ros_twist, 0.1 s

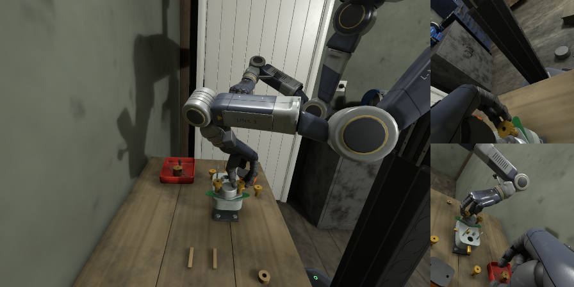R 396 -258 227, 16 27 -95, 48 82 31, 10, tips 15 29 125, 15 65 125, 6 43 74, -10 40 66, -21 39 59. L 428 37 113, 0 -1 -100, 95 31 0, 16, tips 16 -31 124, 24 -63 125, 6 -62 125, -10 -43 56, -22 -41 51. Base. Camera 534 518 430, -6 -92 -39, -100 4 6

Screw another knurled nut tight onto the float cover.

right_twist: {linear: {x: 0.000, y: 0.000, z: 0.000}, angular: {x: 0.00, y: 0.00, z: 0.00}}
right_gripper: {position: 0.010}
right_thumb: {thumb_x: 0.000, thumb_y: 0.000, thumb_z: 0.000}
right_index: {index_x: 0.000, index_y: 0.000, index_z: 0.000}
right_middle: {middle_x: 0.000, middle_y: 0.000, middle_z: 0.000}
right_ring: {ring_x: 0.000, ring_y: 0.000, ring_z: 0.000}
right_little: {little_x: 0.000, little_y: 0.000, little_z: 0.000}
left_twist: {linear: {x: 0.000, y: 0.002, z: 0.003}, angular: {x: -0.03, y: 0.03, z: -0.54}}
left_gripper: {position: 0.001}
left_thumb: {thumb_x: 0.000, thumb_y: 0.000, thumb_z: 0.000}
left_index: {index_x: 0.000, index_y: 0.000, index_z: 0.000}
left_middle: {middle_x: 0.000, middle_y: 0.000, middle_z: 0.000}
left_ring: {ring_x: 0.000, ring_y: 0.000, ring_z: 0.000}
left_little: {little_x: 0.000, little_y: 0.000, little_z: 0.000}
cmd_vel: {linear: {x: 0.000, y: 0.000}, angular: {z: 0.00}}
